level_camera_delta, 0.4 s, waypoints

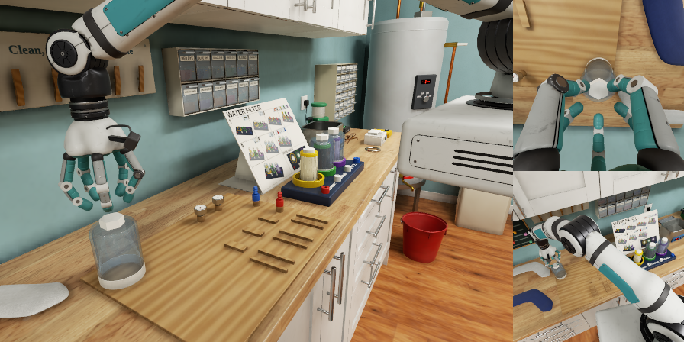R -286 232 537, 0 100 0, -100 0 -10, 54, tips 0 -35 146, 33 -11 146, 21 28 146, -20 28 146, -33 -10 147. Base. Camera 416, -1 33 94, 100 3 0

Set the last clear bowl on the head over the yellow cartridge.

R500544500500492500501t500500500i500499500m500500500r501501500l500500500
